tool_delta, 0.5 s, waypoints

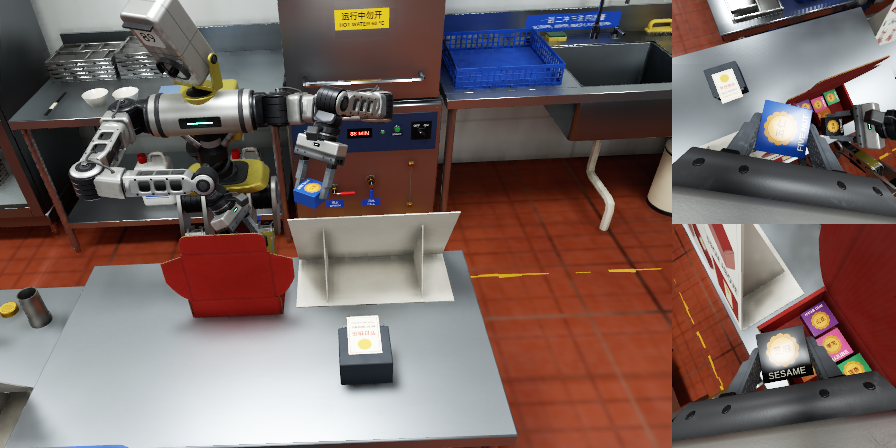R -265 924 1123, 47 87 -15, -31 0 -95, 59. L -90 715 1056, -27 87 -42, -84 0 54, 59. Base. Camera 1867, -3 61 79, 100 5 0

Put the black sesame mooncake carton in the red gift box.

R502509551518500469490 L500500500500500500490 B500500500
